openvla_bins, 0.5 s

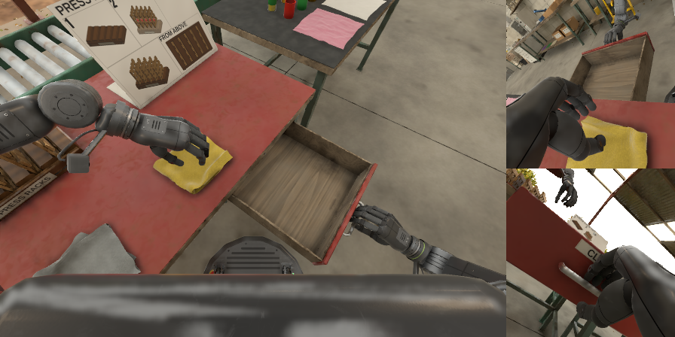R 316 168 605, -65 -17 74, -49 -65 -59, 32, tips 14 23 124, 21 70 125, 4 71 125, -13 71 121, -27 73 109. L -150 -18 463, 17 45 88, -98 13 13, 39, tips 15 -20 124, 21 -74 125, 4 -74 125, -13 -74 122, -27 -76 109. Base. Head 0 57. Camera 1307, 0 -46 -89

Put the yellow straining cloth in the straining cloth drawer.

146 133 108 126 127 130 85 128 128 128 128 128 128 128 128 128 128 128 128 128 128 128 128 128 128 128 128 128 103 128 128 128 128 128 128 128 128 128 128 128 128 128 128 128 128 128 128 128 128
